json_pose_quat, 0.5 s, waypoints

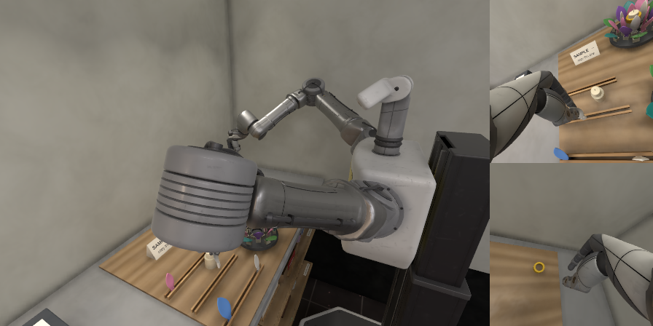R 695 -259 203, 0 -1 -100, 86 -50 0, 7, tips 16 34 135, 16 67 136, 7 48 80, -11 44 71. L 456 283 134, -14 -5 -99, -94 -30 15, 0, tips 17 -42 134, 18 -58 136, 7 -48 70, -11 -45 62. Base. Camera 100 726 641, 44 -81 -38, -88 -47 -3
{"right": {"position": [0.695, -0.259, 0.203], "rotation": [0.002, 0.867, 0.499, -0.003], "gripper": 0.007, "thumb": [0.016, 0.034, 0.135], "index": [0.016, 0.067, 0.136], "middle": [0.007, 0.048, 0.080], "ring": [-0.011, 0.044, 0.071]}, "left": {"position": [0.456, 0.283, 0.134], "rotation": [0.064, 0.805, -0.588, -0.042], "gripper": 0.000, "thumb": [0.017, -0.042, 0.134], "index": [0.018, -0.058, 0.136], "middle": [0.007, -0.048, 0.070], "ring": [-0.011, -0.045, 0.062]}, "base": [0.000, 0.000, 0.000]}

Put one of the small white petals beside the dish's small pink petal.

{"right": {"index": [0.016, 0.068, 0.136], "middle": [0.007, 0.048, 0.079]}, "left": {"position": [0.440, 0.224, 0.170], "rotation": [0.057, 0.945, -0.321, -0.018], "thumb": [0.017, -0.049, 0.132], "index": [0.019, -0.050, 0.133], "ring": [-0.011, -0.045, 0.063]}}
